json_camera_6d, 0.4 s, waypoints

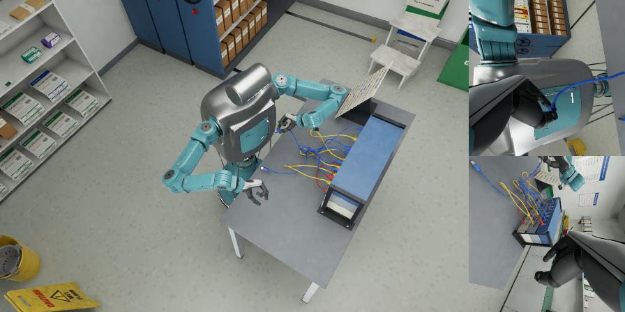R 121 193 1440, 47 81 35, 79 -57 25, 14, tips 15 26 124, 15 68 126, 6 44 74. L 241 -140 1745, -60 60 52, 34 79 -52, 2, tips 17 -34 124, 16 -58 125, 6 -45 62. Base. Camera 2526, -9 -52 -85
{"right": {"position": [0.121, 0.193, 1.440], "rotation": [-0.403, -0.156, 0.902, 0.785, -0.565, 0.253], "gripper": 0.014, "thumb": [0.015, 0.026, 0.124], "index": [0.015, 0.068, 0.126], "middle": [0.006, 0.044, 0.074]}, "left": {"position": [0.241, -0.140, 1.745], "rotation": [0.723, 0.134, 0.677, 0.337, 0.788, -0.516], "gripper": 0.002, "thumb": [0.017, -0.034, 0.124], "index": [0.016, -0.058, 0.125], "middle": [0.006, -0.045, 0.062]}, "base": [0.000, 0.000, 0.000]}

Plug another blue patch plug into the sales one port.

{"right": {"position": [0.121, 0.194, 1.440], "rotation": [-0.403, -0.156, 0.902, 0.786, -0.564, 0.254], "gripper": 0.015, "thumb": [0.016, 0.027, 0.124], "index": [0.015, 0.067, 0.125], "middle": [0.006, 0.044, 0.074]}, "left": {"position": [0.275, -0.172, 1.733], "rotation": [0.621, -0.019, 0.784, 0.600, 0.655, -0.459], "gripper": 0.000, "thumb": [0.017, -0.046, 0.120], "index": [0.018, -0.046, 0.121], "middle": [0.006, -0.045, 0.063]}, "base": [0.000, -0.001, 0.000]}
